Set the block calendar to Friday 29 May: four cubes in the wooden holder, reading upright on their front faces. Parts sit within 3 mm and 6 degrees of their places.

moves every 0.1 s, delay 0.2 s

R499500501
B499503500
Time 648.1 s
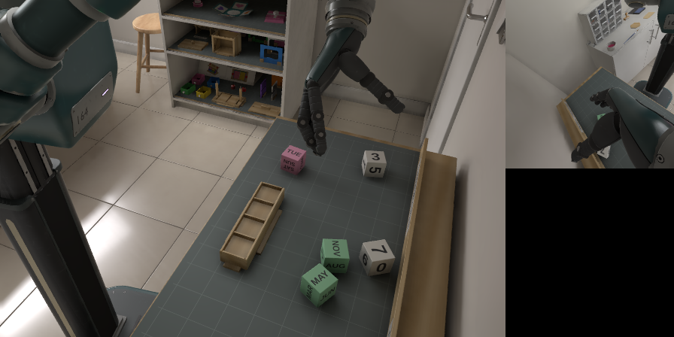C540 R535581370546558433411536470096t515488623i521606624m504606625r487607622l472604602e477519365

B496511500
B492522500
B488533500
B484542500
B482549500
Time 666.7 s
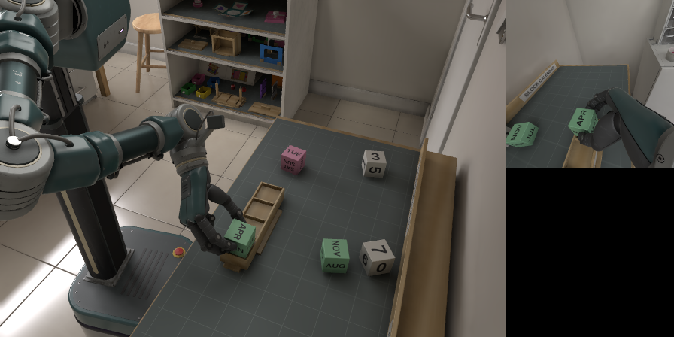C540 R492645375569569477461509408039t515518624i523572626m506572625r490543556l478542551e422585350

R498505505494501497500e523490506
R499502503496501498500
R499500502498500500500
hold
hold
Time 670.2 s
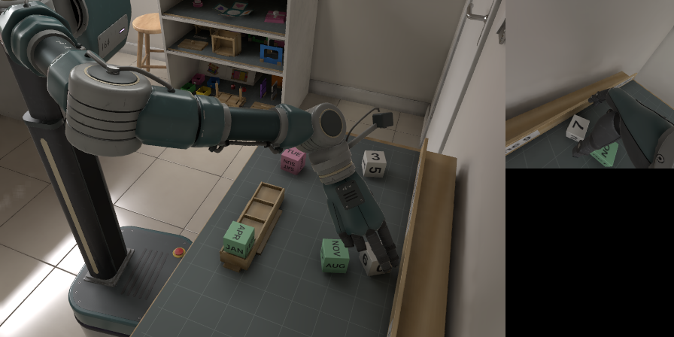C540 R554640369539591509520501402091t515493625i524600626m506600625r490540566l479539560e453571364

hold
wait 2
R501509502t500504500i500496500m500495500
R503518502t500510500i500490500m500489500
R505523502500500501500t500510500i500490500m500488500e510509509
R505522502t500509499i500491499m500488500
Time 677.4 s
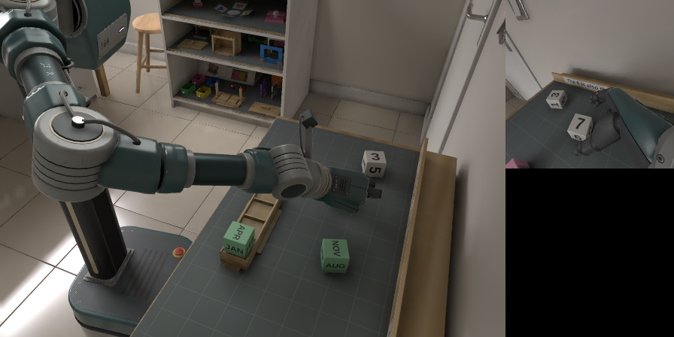C540 R548646408516574565597500477080t515498625i524593626m506593625r490540566l479539560e441584357

R500508505t500509500i500488500m500488500
R499502504t500510500i500488500m500488500
Rt500511500i500493500m500493500
Rt500510500i500494500m500495500
R499499501t500501500i500499500m500499500
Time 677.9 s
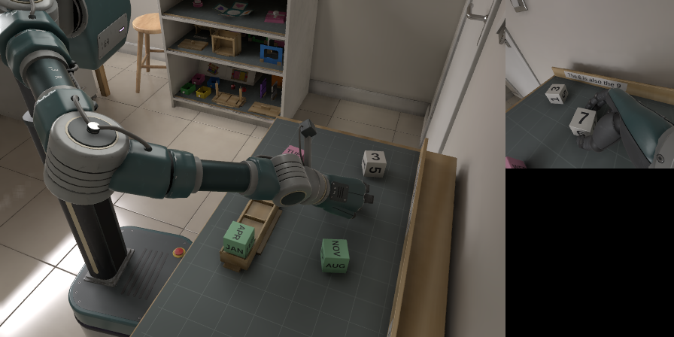C540 R548653411515574565597500477047t515513625i524575626m506575625r490540566l479539560e444587359

Rt501511498i499492499m500492498r500500499l500501499
Rt502525493i498486496m500486495r500500497l500500497
R499498502t503534490i498482495m499483493l501500497
R499492503t503530492i499485496m499485495r500500497l501500497
R498485503499500500500t503530492i499483496m499484495r500500497l501501497
R498478504494500499500t503528493i499484497m500485496e503473497
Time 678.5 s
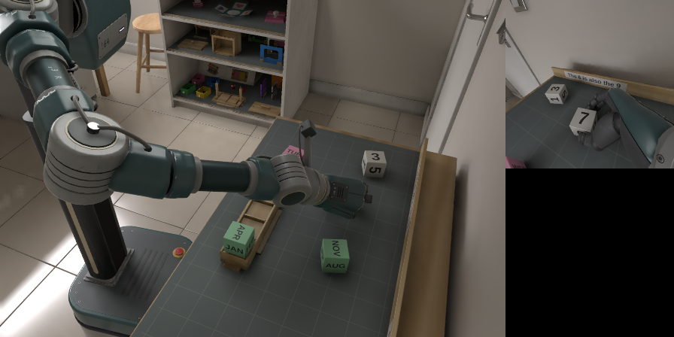C540 R548652410515574565597500477038t515518624i523571625m506571625r490540563l479539557e444586359

R498475505488500498500t502526494i498486497m500486496r500500497l500500498e507464499
R499481506485500498500t502522495i498488497m500488496r500501497l500500498
R498492506484501498500t501518496i499490497m500490497l500500498
R499498505483501498500t501515497i500492498m500492497r500501498l500501498
R499499506479502498500t501513498i500493499m500493498r500501498
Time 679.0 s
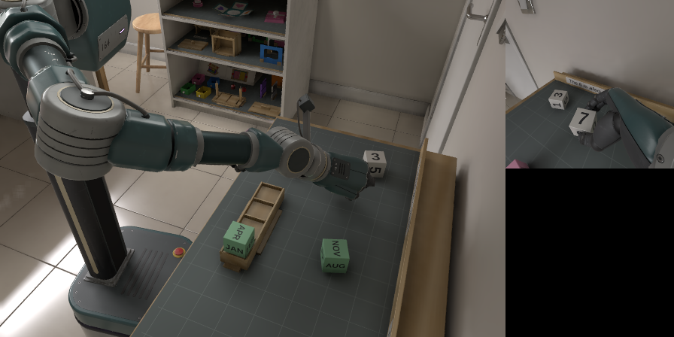C540 R548643411517584551597494477038t515517624i523570626m506570625r490540559l479540553e445575359

R500498508474503498500t501514498l500501499
R500498509471504499500t501518497i499492498m499492498r500501499l500501499
R501498509470505501500t502519497r499501499
R501499508470506504500t502518497
R501499507471506507500r499501499
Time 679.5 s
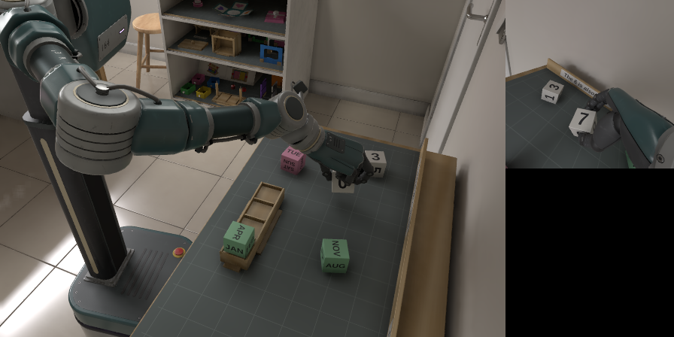C540 R548643413521597513596482478039t515516624i524570626m507570625r490541557l478541552e451576363

R502500507472505510500
R502500507472505512500
R502501507472504514500
R502501507473503516500
R502503506477503515500t501519497i499491498m500491497r500501500
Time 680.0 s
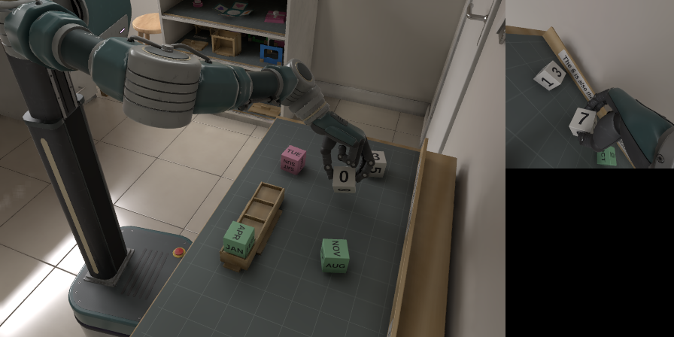C540 R549643414506592460596484478039t515516624i524570625m506570626r490542556l478542551e469571381

R501505505481502512500
R500512503487500508500e509515524
R499520502494500504500e505519515
R499521501498500502500e503518510
R500517501
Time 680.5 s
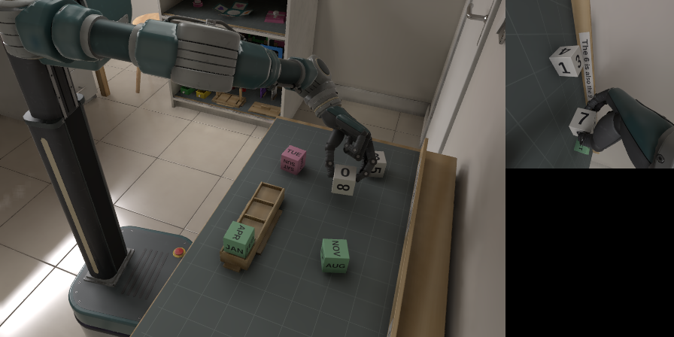C540 R549646416484568428597499478039t515516624i524570625m507570625r490543556l478542551e481575403

R499511502
R499505502
R499502501
Rt501518497
hold
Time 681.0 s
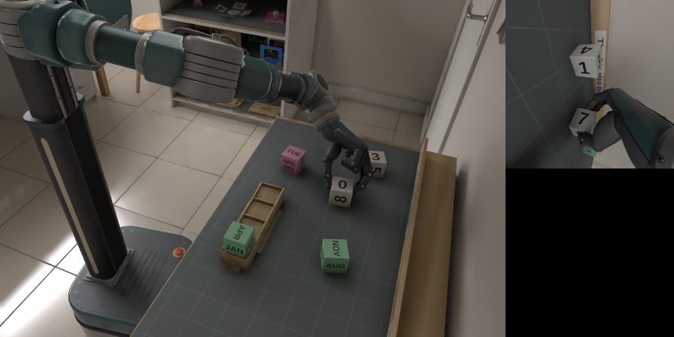C540 R549653416483567428597500478039t515516624i524570625m507570625r490543556l478542551e481579404

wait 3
R499499500
hold
R500500500
hold
hold
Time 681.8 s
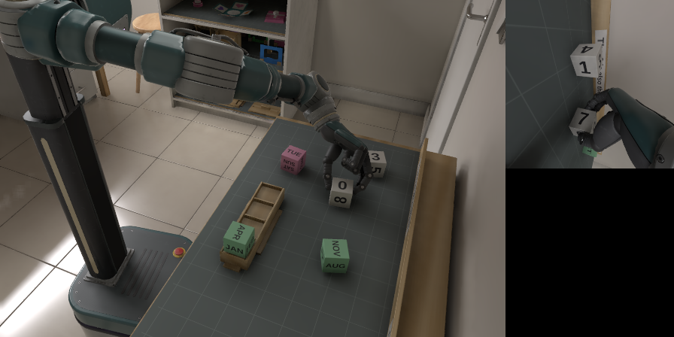C540 R549654415483567428597500478039t515516624i524570625m507570625r490543556l478542551e481579404

Rt501517497i499492498
R499499501t501508499i499496499m500496499
R499498501t500499500i500501500m500500501
Rm500501500
R499498501t500499500i500502500m500502500
R499492501t500499500i500502500m500502499
R500485501t500497500i500503500m500503500
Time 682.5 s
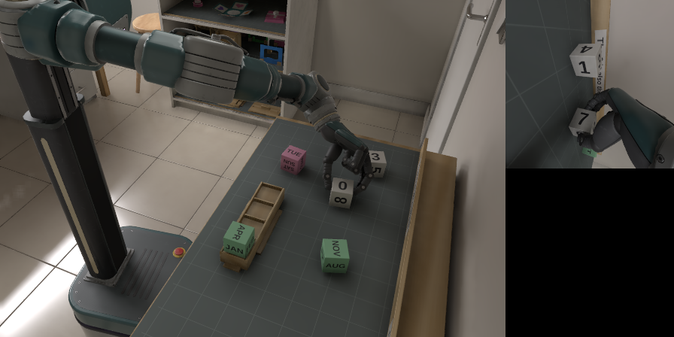C540 R549653415483567428597500478043t515514624i524572625m507572626r490543556l478542551e481579404

R500477501t500492500i500510500m500511500r500500503l500499503
R499473501503500499500t500488500i500515500m500516500r500498506
R498479499509500498500t500485500i500519500m500519500r500499504l501498506
R498489496515500497500t500484500i500518500m500518500r500498506
R497495493522500495500t500490500l500500503
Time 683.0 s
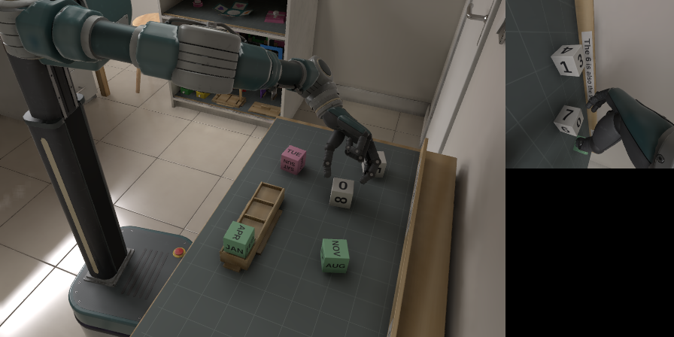C540 R549643415485571432598500478070t515502625i524588626m507588626r490542561l478540555e479571399

R497496491527500494500t500496500i500506500l500500502
R496497490529500493500r500500502l500500502
R496498491530500493500
R496499492530500494500
R497499491530500494500
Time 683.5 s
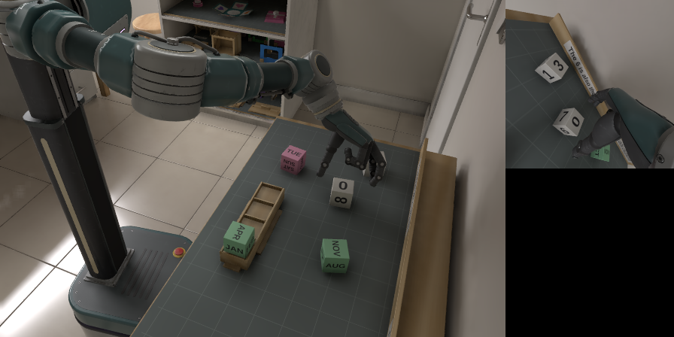C540 R549642412494596474598500478092t515493625i524600626m507600626r490541566l478539559e466571376

R497500491530500493500
R496500490530500493500
R496501491530500493500
R497501491530500493500
R497502492528500494500
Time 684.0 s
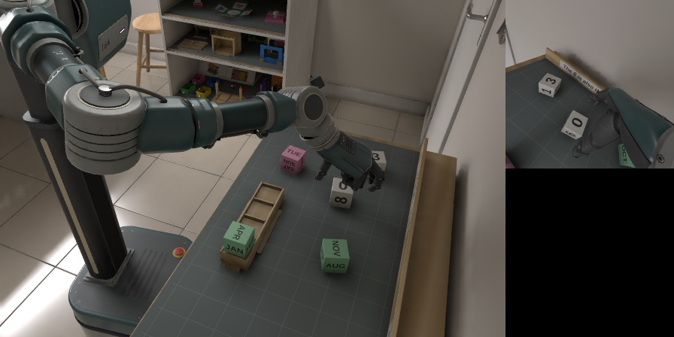C540 R547642408507595530598500478092t515493625i524600626m507600626r490541566l478539559e448579360

R497501493525500494500
R498501495518500496500
R499500497511500497500
hold
hold
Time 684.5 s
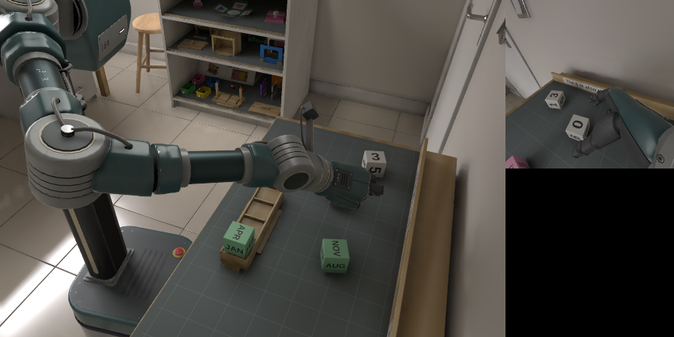C540 R547642405515575564598500478092t515493625i524600626m507600626r490541566l478539559e438587356

R499499502501500500500
hold
hold
hold
hold
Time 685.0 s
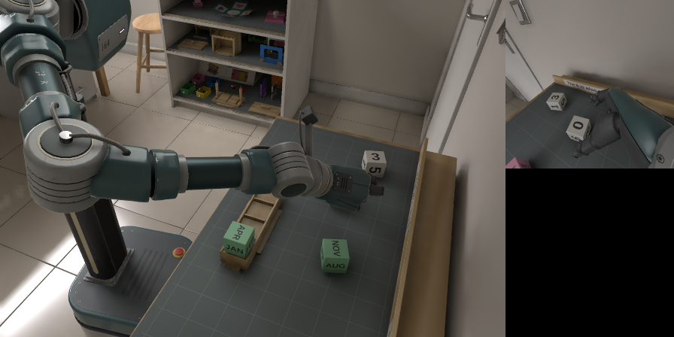C540 R547642405515574566598500478092t515493625i524600626m507600626r490541566l478539559e438588356

R498500503
hold
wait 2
R500508505499501500500t500504500i499495500m499495500
R501517509t500510500i499490500m499490500
R502521512500501500500t500510500i500490500m500489500
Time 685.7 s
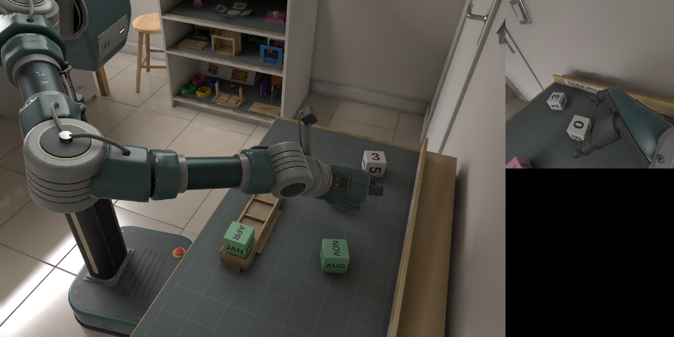C540 R547642406515574565598500478091t515493625i524600626m507600626r490541566l478539559e438588356

R502520511t500509499i500490499m500489499
R501514508500501500500t500509500i500490500m500488500
R499508505t500510500i500489500m500488500
R499503503t500511500i500488500m500488500
Rt500510500i500489500m500493500
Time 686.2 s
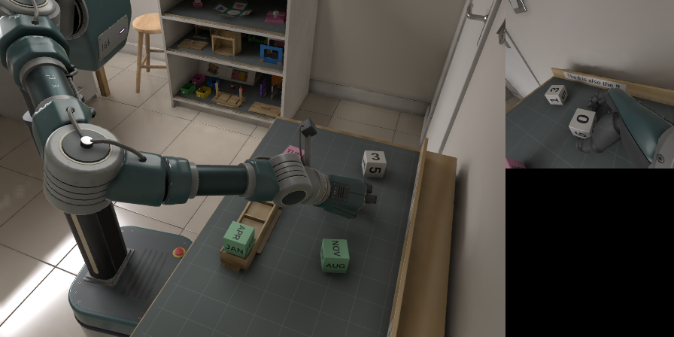C540 R548652410516574565597500476060t515508625i523583625m506582625r490541566l478539559e441592359

Rt500510500i500494500m500495500
Rt500499500i500499500m500499500
Rt501512498i499493499m500493498r500500499l501500499
Rt502526493i499486496m500486495r500500497l501500497
Rt503534490i498483495m499483494
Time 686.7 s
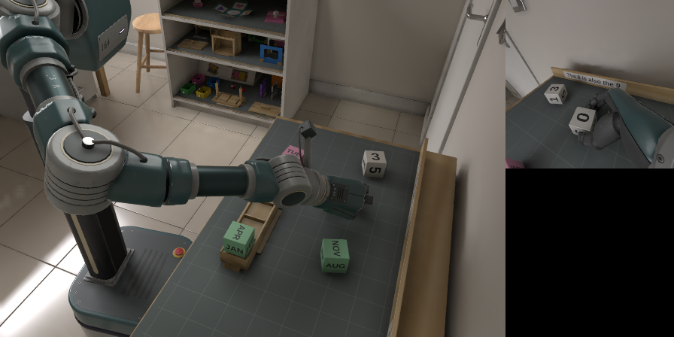C540 R548653410516574565597500476042t515516625i524574626m506574626r490541566l478539559e442592359

Rt503530491i499485496m499485495r500500497
R499498502t503530491i498483496m499483495r500500497l501500498
Rt502528492i499484496m500484495l501501498
Rt502526494i499486497m500486496r500500497l500501498
Rt502523495i499488498m500488497l500500498
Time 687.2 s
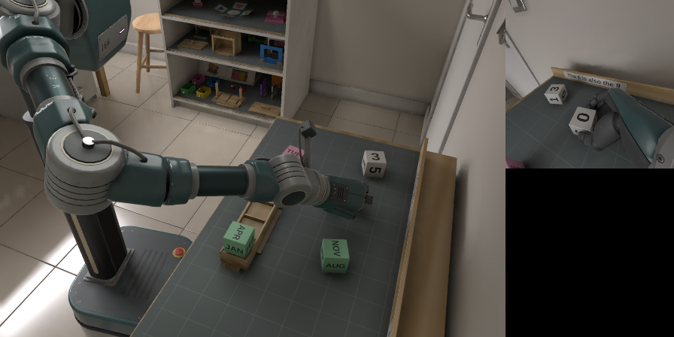C540 R548653410516574565597500476038t515519624i523572625m506572625r490540562l479539556e442592359

Rt501520496i499489498m499489497r500501497l500500498
Rt501518496i499490498m499490497l500501498
R499495502t501514497i499492498m500492497r500501498l500501498
R498488503t501513498i499493499m500493498r500501498
R494477502496500501500t501515498l500501499
R489464499490501502500t501520496i499491498m499491497r500501499
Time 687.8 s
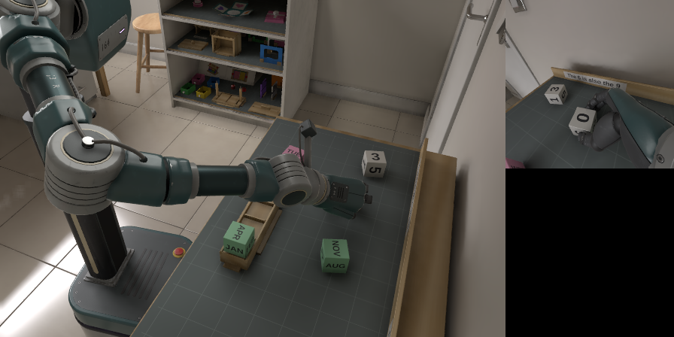C540 R548651410516574565597500476039t515517624i524571625m506571625r490541557l478541552e441591359

R482459496483501503500r499501499
R473465494476502505500
R469477492470503507500t502519497
R468489492468504508500
R467497491467504508500
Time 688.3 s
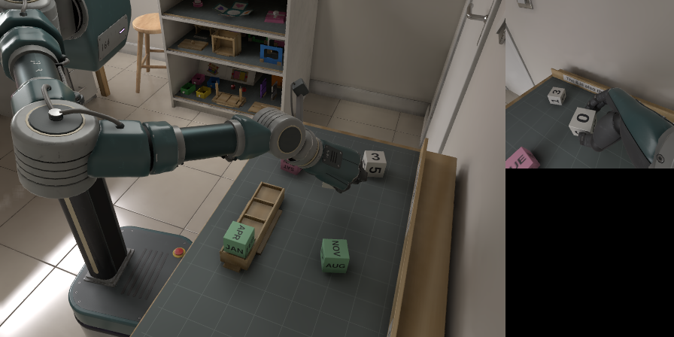C540 R541636408513588545597498474039t515517624i524571626m506571625r490543556l478542551e437578355

R466500491467504509500e512485505
R466501491467504509500
R467501492466504510500
R467503491466505511500
R467503491467505511500
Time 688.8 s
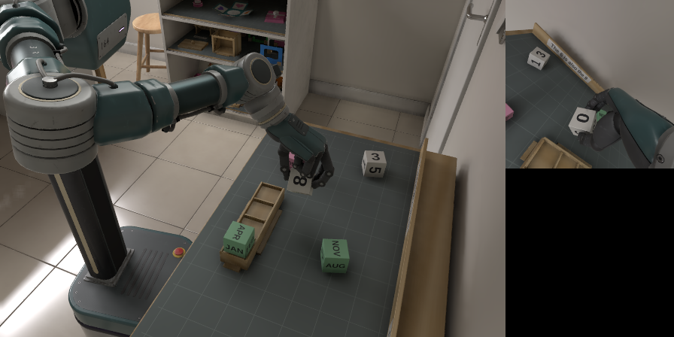C540 R523633400501599486595495468039t515517624i524571626m506571625r489543556l478542551e441570356

R467503491468505511500e529489521
R469503491470505511500e531486526
R475503493476504509500e527485525
R483502495483503507500e520489520
R490501498490502504500
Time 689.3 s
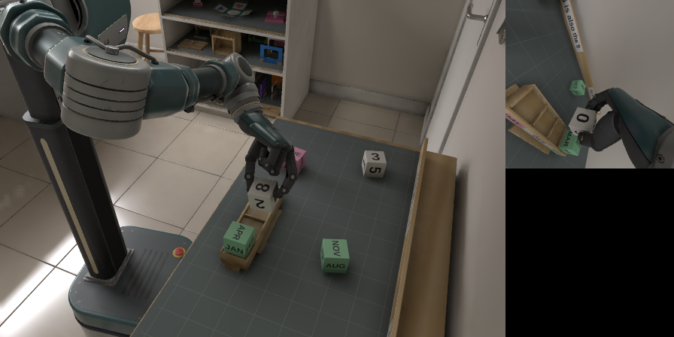C540 R505633392481573434593491464039t515517624i524571626m506571625r489543556l478542551e455565366

hold
R498501501
hold
R499500501500500501500
Rt500518497m500492498
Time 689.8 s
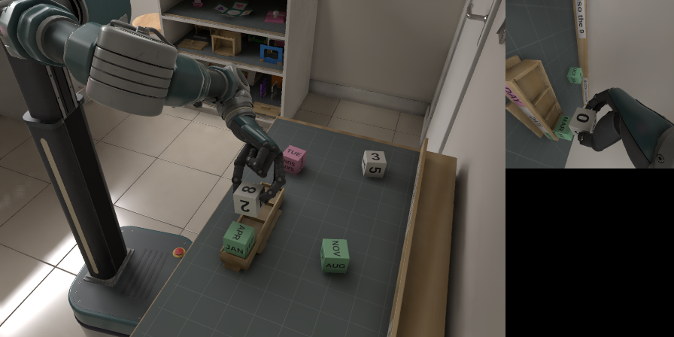C540 R500634390475560424592490463039t515517624i524571625m506571625r489543556l478542551e461562372

hold
hold
hold
R499500501
hold
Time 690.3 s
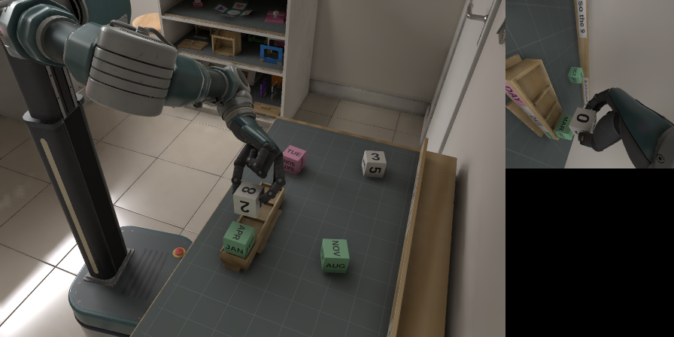C540 R500634390475560424592491463039t514517624i524571625m506571625r489543556l478542551e461562371

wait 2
R500505501500500499500
R500512501
R500518501499500499500
R500520501t502517497i499492498
R499518501
R499513501
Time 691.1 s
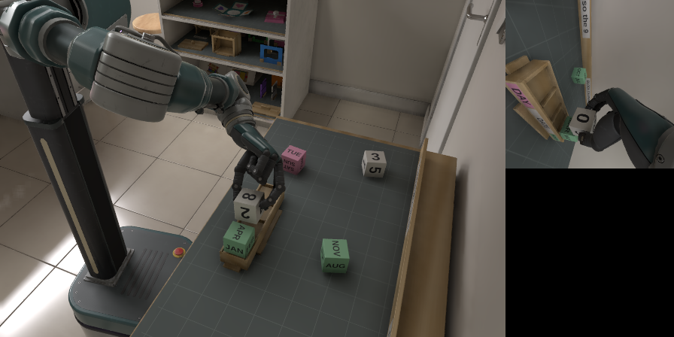C540 R500640390476560424592490462039t514517624i524571625m506571625r489543556l478542551e463567373

R499508502t502519496
R499505502
R498502504
R498501505501500500500
R499501503504500502500t501519496i499490498m500490497
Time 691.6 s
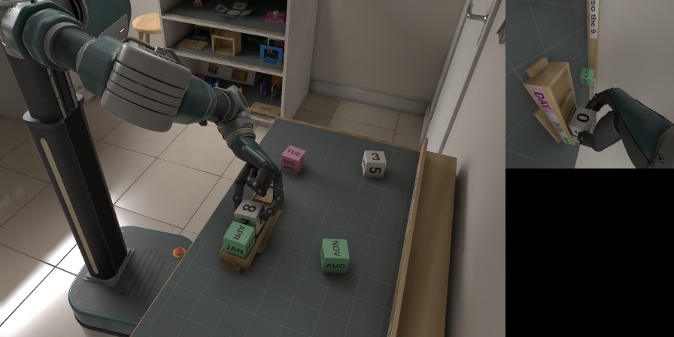C540 R500646390476560424592490462039t515517624i524571625m506571626r489543556l478542551e464570374

R500503500507500503500
R500503499508500503500
R500503499507500502500
hold
R500500501
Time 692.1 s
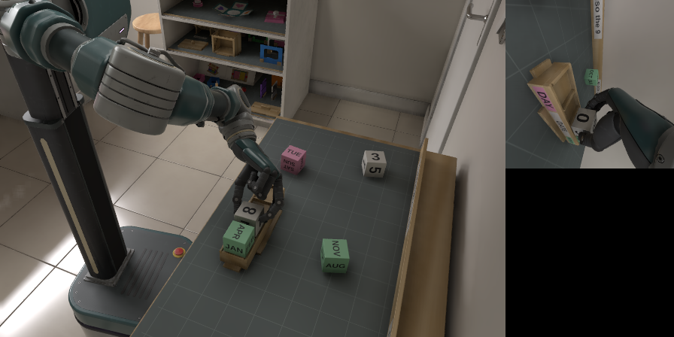C540 R500647390473565429592496462039t515518624i524571625m506571626r489543556l478542551e461569372

hold
R499500501500500500500
Rt502514498i499493499m500493498
Rt501505500i500498500m500498500
R499499501t500499500i500501500m500501500
Rt500499500i500501500m500501500
R499498501t500498500i500502500m500502500
R499492502t500498500i500502500m500502500
R500485502t500495500i500507500m500507500r500499501l500499501
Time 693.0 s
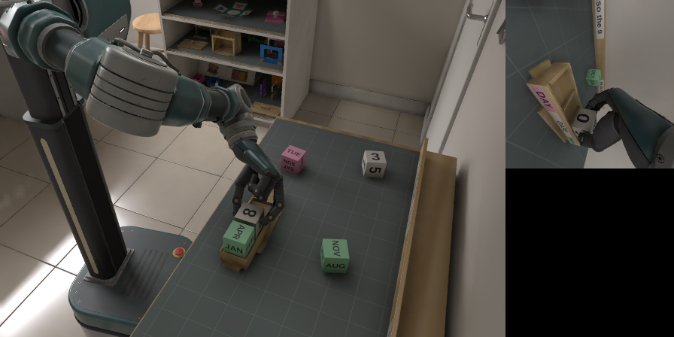C540 R500648390473567431592498462042t514515624i523573626m506573626r489543556l478542551e460568370

R501480503t501491500i500512500m500512500r501497503l500500503
R503479504t501487500i500516500m500516500r500498506l500499504
R512486511500498500500t501484500i500517499m500517499r500499504l501497504
R524494520501497500500t500485499i500515499m500516499r500500503l501498505
R536499529501496500500t500492500r500500502
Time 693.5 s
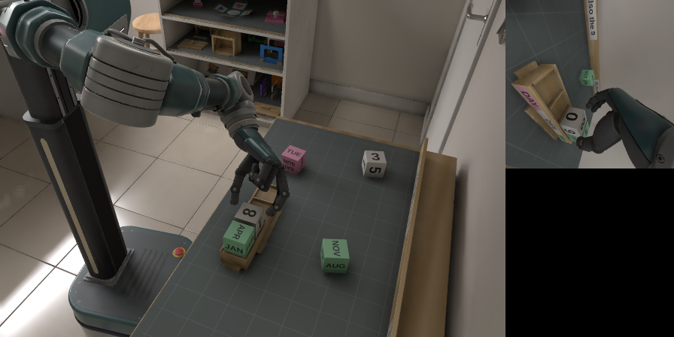C540 R502639391473567431593498462068t515504625i524588626m507588626r490540560l478541554e460563371

R543499535501494500500i500505500m500505500r500500502
R545499538501493500500r500500502l500500502
R546499538501494499500r500500502
R546499537502494499500r500500502
R547499537502493499500r500500502
